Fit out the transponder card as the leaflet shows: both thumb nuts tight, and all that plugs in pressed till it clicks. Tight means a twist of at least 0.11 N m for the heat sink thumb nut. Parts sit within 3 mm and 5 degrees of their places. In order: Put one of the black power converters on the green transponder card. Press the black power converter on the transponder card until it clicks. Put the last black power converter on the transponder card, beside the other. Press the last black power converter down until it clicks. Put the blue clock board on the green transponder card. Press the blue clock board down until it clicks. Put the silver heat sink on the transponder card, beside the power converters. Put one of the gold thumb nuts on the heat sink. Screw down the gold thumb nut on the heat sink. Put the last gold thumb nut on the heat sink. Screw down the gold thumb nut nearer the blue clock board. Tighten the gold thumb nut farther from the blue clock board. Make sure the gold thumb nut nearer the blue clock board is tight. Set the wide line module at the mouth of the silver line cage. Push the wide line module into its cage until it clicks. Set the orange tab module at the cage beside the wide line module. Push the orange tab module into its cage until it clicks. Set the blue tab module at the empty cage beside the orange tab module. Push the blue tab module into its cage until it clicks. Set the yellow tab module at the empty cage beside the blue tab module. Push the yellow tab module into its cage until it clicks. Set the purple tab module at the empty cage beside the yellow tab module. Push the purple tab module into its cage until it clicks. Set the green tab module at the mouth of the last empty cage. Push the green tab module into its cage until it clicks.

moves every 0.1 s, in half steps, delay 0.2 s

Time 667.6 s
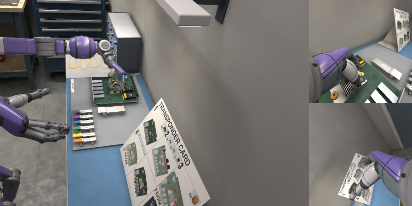C538 R451600366572527564557530424096t515488623i521606624m504606625r487607622e383637311 L471686518490580441401500517014t515474624i515432625m507456574r490460566e385642525

L494500501500474500500t501495499i501505499m499500500r500499500
L496500499500468500500t501486496i502513496m500500498r500500498
L496500499500464500500t499507502i499493502m500500502r500500501
L497502498500464500500
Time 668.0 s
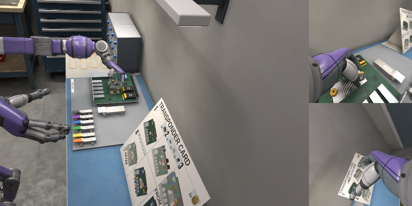C538 R451600367572527564557530424096t515488623i521606624m504606625r487607622e383636311 L470687519498580440400500502002t516466623i516440624m506456573r490459565e374645535

L496500499498464499500m500500502
L496500499498466499500
L496500499500468500500
L497500498500470500500
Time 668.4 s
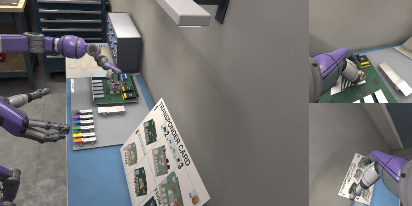C538 R451600366572527564557530424096t515488623i521606624m504606625r487607622e383636311 L470687519514580442403500476012t515472624i516434625m506456575r490459566e364644541

L497500498500472500500
L497500498498474499500
L498500499498478499500
L498502499499480502500e496494502
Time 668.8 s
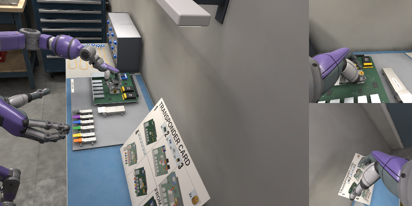C538 R451600366572527564557530424096t515488623i521606624m504606625r487607622e383636311 L470687518527580447410500455012t515472625i516434625m506456575r490459566e360642544

L498500499499482502500
L500500500500486500500
L500512500500492500500
L500516500
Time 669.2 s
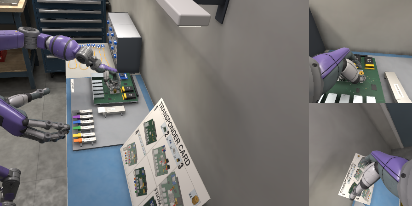C538 R451600366572527564557530424096t515488623i521606624m504606625r487607622e383637311 L470687518534580450418500443012t515472625i516434625m506456575r490459566e359642544

L500516500
L500510500
hold
hold
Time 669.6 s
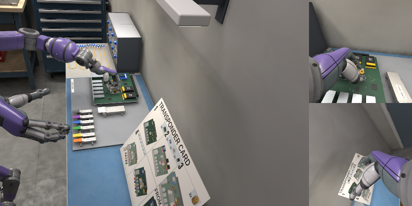C538 R451600366572527564557530424096t515488623i521606624m504606625r487607622e383637311 L470690518535580451419500441012t515472625i516434625m506456575r490459566e359643544

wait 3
Lt500494500i500504500
L502500501500502500500
Lt500494500i500505500
L502500501500504500500t500499500
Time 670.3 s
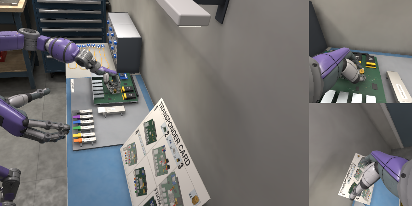C538 R451600366572527564557530424096t515488623i521606624m504606625r487607622e383636311 L470690518535580451419500442007t515468625i516436625m506456575r490459566e359643543

Lt501492498i501507498m500500499
L500500500500506500500t502482493i503516494m500500497r500500497
L503500500500518500500t503471487i504525488
L503500502500530500500t503471487i504526487m500500497r500500497
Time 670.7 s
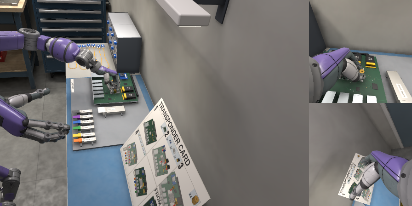C538 R451600366572527564557530424096t515488623i521606624m504606625r487607622e383636311 L470690518533580450417500445003t515466624i516440625m507456573r490459565e360643543

L505500503500540500500t503471487i503526487m500500497r500500497
L507498505500546500500m500500497
L508498503500546500500t504472487m500500497r500500497
L508498503500548500500m500500497r500499497
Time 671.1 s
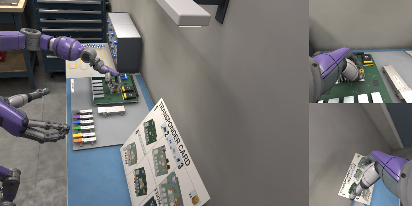C538 R451600366572527564557530424096t515488623i521606624m504606625r487607622e383636311 L470690518518580443405499469001t516465624i517442624m507456569r490459561e364643541

L506498502501548498500
L506498499500544497500t501470487i504524489m500500497r500499497
L504498498498528499500
L501498498500512500500t499470486m500500497r500499498
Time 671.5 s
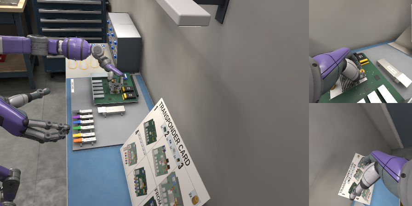C538 R451600366572527564557530424096t515488623i521606624m504606625r487607622e383636311 L471690519498580440400500503002t519466624i516443624m507456566r490458558e376645532

L498498499
hold
hold
Lt499485495i502512496
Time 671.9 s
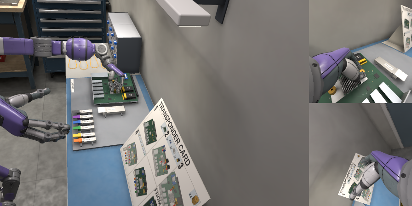C538 R451600367572527564557530424096t515488623i521606624m504606625r487607622e383636311 L471690519495580440400500508002t519466624i516442624m507456563r490457556e379645530

L498498499499498502500t500501500i500501500
Li500499500
L500500497500498500500t500501500i500499500
L500500497500496500500t500501500i500499500
L499502502502494501500t500502500i500498500
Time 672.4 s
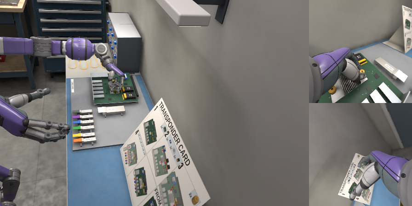C538 R451600367572527564557530424096t515488623i521606624m504606625r487607622e383636311 L471690518496580440400500507005t519468625i516440625m507456563r490457556e378645531

L498502503502482501500t499506500i500494500m500499503r500501504
L496500502500468500500t497505500i499493501m500501504r500502506
L494500501500460500500t497503500i499496501m500503505r500503507e443492543
L493500500500454500500t498500500m500501506r500501505
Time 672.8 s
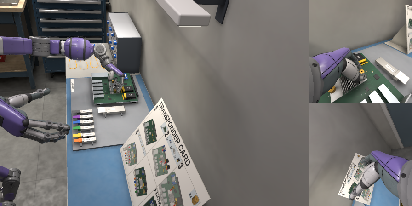C538 R451600366572527564557530424096t515488623i521606624m504606625r487607622e383637311 L471690519502580440400499497011t518472625i516436625m507456565r490458558e372646536

L494500498500452500500r500500504
L495498497498452499500m499499504
L495500494498452499500t499500500r500500502e475492514
L495500497498456499500m500500502e481510506
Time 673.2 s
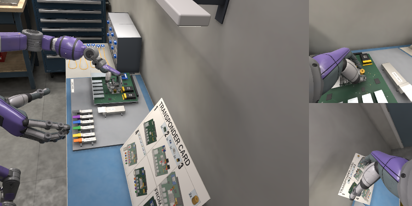C538 R451600366572527564557530424096t515488623i521606624m504606625r487607622e383636311 L470690519521581445407500464013t516473625i515433626m507457571r490460565e362641543

L498498499498472499500m500499502
hold
L503500502500498500500
L502502501
